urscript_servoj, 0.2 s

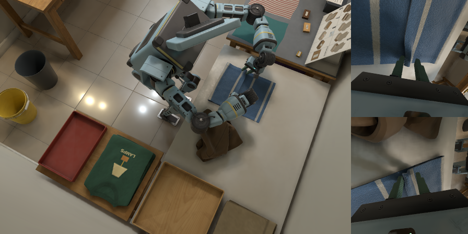R joints 119 28 -88 90 107 -101 -26, 473 -124 30, -41 0 -91, -91 0 41, 33. L joints 121 30 -90 91 -71 100 -27, 472 135 34, -41 0 -91, -91 0 41, 28. Torso joints 297. Base. Camera 548 -854 1543, -20 31 -93, 89 46 -4
servoj([2.0742, 0.4868, -1.5372, 1.5711, 1.8711, -1.7604, -0.4526]) # right
rq_move(178) # right
servoj([2.1046, 0.5205, -1.5693, 1.5957, -1.2450, 1.7386, -0.4709]) # left
rq_move(191) # left
set_torso([0.297])
set_base([0.000, 0.000, 0.0000])

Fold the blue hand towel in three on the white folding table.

rq_move(172) # right
servoj([2.1043, 0.5197, -1.5693, 1.5940, -1.2435, 1.7398, -0.4716]) # left
rq_move(172) # left
